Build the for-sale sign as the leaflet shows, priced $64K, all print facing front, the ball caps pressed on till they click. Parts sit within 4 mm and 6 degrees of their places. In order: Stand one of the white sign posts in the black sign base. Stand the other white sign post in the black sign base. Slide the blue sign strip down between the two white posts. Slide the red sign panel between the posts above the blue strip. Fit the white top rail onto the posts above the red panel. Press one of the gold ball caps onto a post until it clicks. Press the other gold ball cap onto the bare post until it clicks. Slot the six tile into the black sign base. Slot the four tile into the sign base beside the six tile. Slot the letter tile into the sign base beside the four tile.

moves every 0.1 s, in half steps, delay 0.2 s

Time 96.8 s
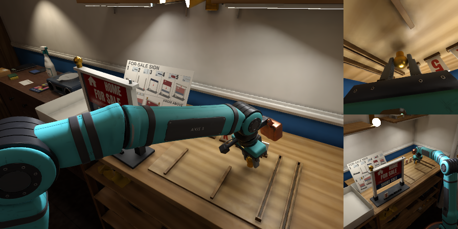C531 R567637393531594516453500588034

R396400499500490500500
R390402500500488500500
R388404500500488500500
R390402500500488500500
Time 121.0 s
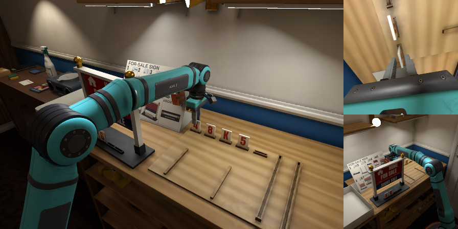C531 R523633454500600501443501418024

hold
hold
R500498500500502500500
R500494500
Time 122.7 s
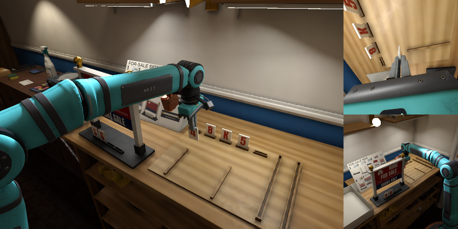C531 R515619419510599507443511419005

R446490372508502489500
R428490381508502489500
R411490396506502491500
R390494425505502493500
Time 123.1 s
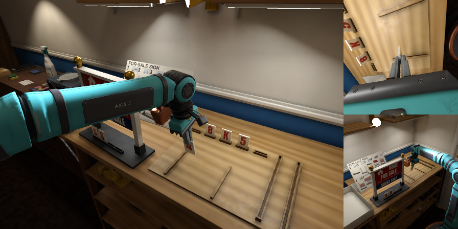C531 R508618396516598512443519420005

R374498455505502495500
R363500491504502499500
R363502517
R366502545503500505500
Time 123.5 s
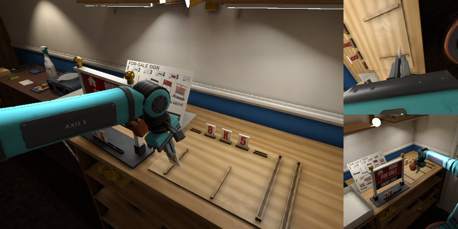C531 R491617382521596515443525422005

R371504560
R375504573503500507500
R378504579503502507500
R379504582502502509500
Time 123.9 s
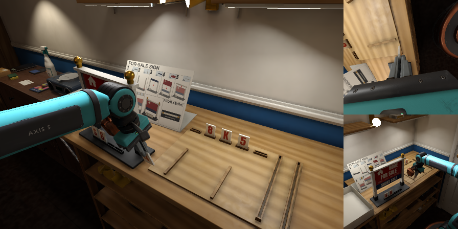C531 R469618387521596516442526422005

R381504584
R381504584501500508500
R381504584
R383506584501500508500
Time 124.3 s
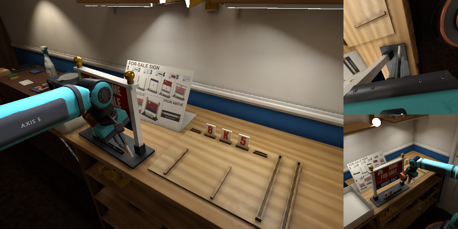C531 R448619400518597517441525423005

R393512586501500508500
R423522586496500511500
R461530580492500513500
R494532566490500512500
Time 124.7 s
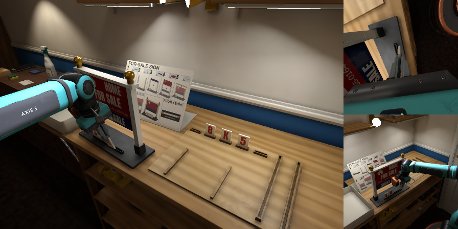C531 R429620414515597517440522423005

R510528547490500510500
R513516527493500507500
R508508512
hold
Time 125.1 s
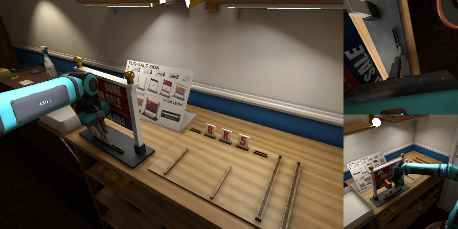C531 R425626426509599511439514422005

hold
hold
R502502500498500502500
R504508501
R504512501495500503500
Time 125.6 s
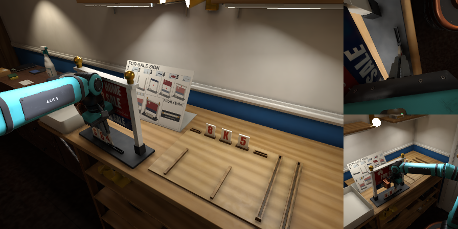C531 R426627428507599509438512422005

R502514500
R502512500495500503500
R502514500
R502514500498500502500
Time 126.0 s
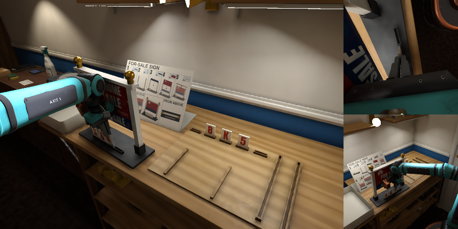C531 R426629428506600507438509422005

R500510498
R500506498500500500500
hold
hold
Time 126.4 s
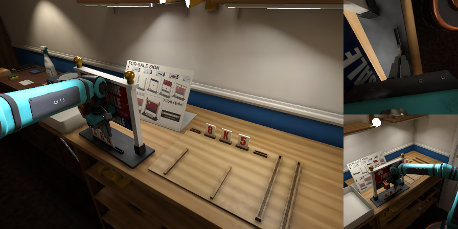C531 R427631429504600505438507422005

hold
hold
hold
R498500498500500500525
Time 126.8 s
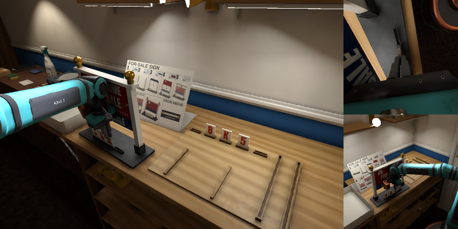C531 R427632428504600505438507422005

hold
hold
hold
hold
